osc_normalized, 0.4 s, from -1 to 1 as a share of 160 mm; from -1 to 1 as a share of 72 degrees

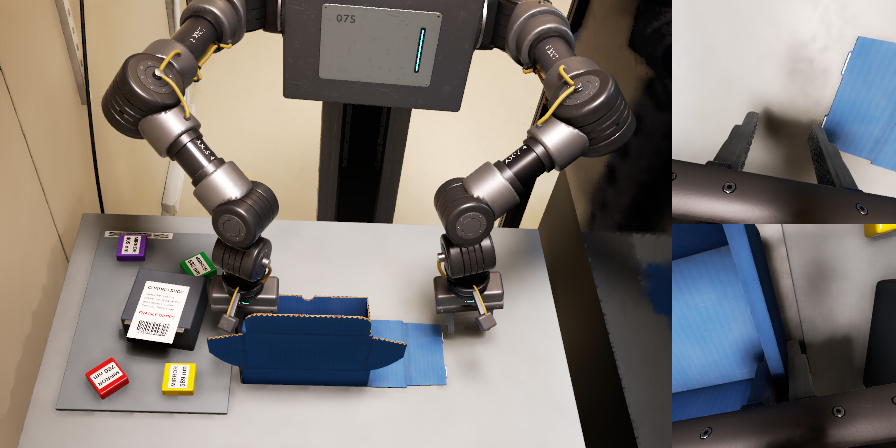R 573 -192 23, 0 0 -100, 6 -100 0, 9. L 549 196 49, -1 19 -98, 6 -98 -19, 52. Base. Camera 1313 -53 1191, -65 0 -76, -6 100 5

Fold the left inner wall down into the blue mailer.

[0.000, 0.000, 0.000, 0.001, -0.002, -0.001, 0.92, 0.005, -0.012, -0.172, 0.005, -0.005, 0.000, 0.05, 0.000, 0.000, 0.000]
